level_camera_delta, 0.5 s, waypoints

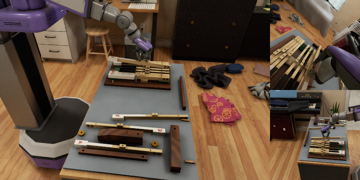R 47 517 945, -9 100 0, 99 9 -12, 2, tips 15 31 121, 15 64 122, 7 32 70, -8 28 64, -17 31 57. Base. Camera 663, 0 61 79, 100 0 0

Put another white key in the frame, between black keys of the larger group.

R508524540501499503498t502520493i504479494m500499500r500500499l500500501 B500500500
